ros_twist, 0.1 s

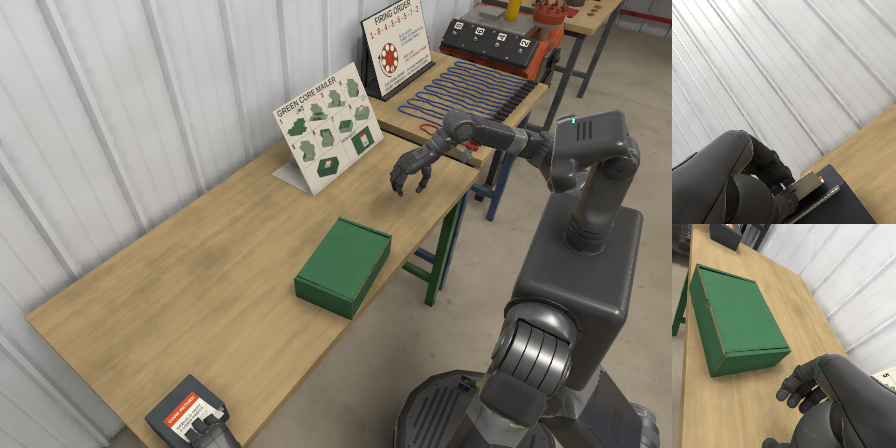R 438 -252 953, 6 6 -100, 71 70 9, 40, tips 15 19 124, 21 74 126, 4 74 125, -13 75 122, -27 77 110. L 500 531 907, 74 -19 -64, -62 16 -77, 0, tips 15 -41 124, 21 -54 125, 4 -53 126, -12 -50 121, -28 -51 109. Base. Camera 118 691 1796, 36 -61 -71, -86 -51 0

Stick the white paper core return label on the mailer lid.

right_twist: {linear: {x: 0.000, y: 0.000, z: 0.000}, angular: {x: 0.00, y: 0.00, z: 0.00}}
right_gripper: {position: 0.040}
right_thumb: {thumb_x: 0.000, thumb_y: 0.000, thumb_z: 0.000}
right_index: {index_x: 0.000, index_y: 0.000, index_z: 0.000}
right_middle: {middle_x: 0.000, middle_y: 0.000, middle_z: 0.000}
right_ring: {ring_x: 0.000, ring_y: 0.000, ring_z: 0.000}
right_little: {little_x: 0.000, little_y: 0.000, little_z: 0.000}
left_twist: {linear: {x: -0.113, y: 0.015, z: 0.178}, angular: {x: -0.07, y: -0.30, z: 0.01}}
left_gripper: {position: 0.000}
left_thumb: {thumb_x: 0.000, thumb_y: 0.000, thumb_z: 0.000}
left_index: {index_x: -0.008, index_y: 0.011, index_z: -0.003}
left_middle: {middle_x: 0.000, middle_y: 0.000, middle_z: 0.000}
left_ring: {ring_x: 0.000, ring_y: 0.000, ring_z: 0.000}
left_little: {little_x: 0.000, little_y: 0.000, little_z: 0.000}
cmd_vel: {linear: {x: 0.000, y: 0.000}, angular: {z: 0.00}}
